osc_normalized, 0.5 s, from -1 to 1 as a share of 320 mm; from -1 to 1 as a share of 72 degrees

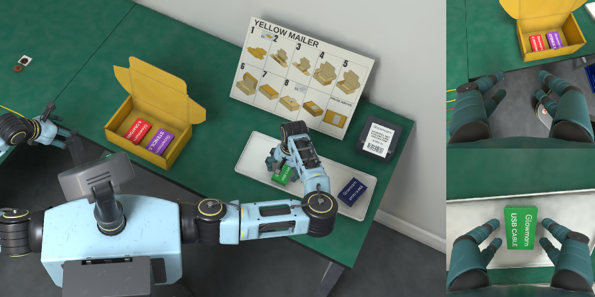R 368 -504 33, 0 0 -100, 53 85 0, 66, tips 18 -41 131, 19 41 131, -19 41 131, -19 -41 131. L 453 171 192, 45 -45 -77, -71 -71 0, 50, tips 19 33 131, 19 -33 131, -19 -33 131, -19 33 131. Base. Camera -527 -164 1692, 51 -8 -86, -8 -100 4

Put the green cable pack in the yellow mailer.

[-0.002, 0.002, -0.003, 0.000, 0.000, 0.000, -0.08, 0.000, 0.018, 0.000, 0.000, -0.017, 0.000, 0.000, -0.020, 0.000, 0.000, 0.020, 0.000, 0.000, 0.000, 0.000, 0.000, 0.000, 0.000, 0.10, 0.000, 0.000, 0.000, 0.000, 0.000, 0.000, 0.000, 0.000, 0.000, 0.000, 0.000, 0.000, 0.000, 0.000, 0.000]
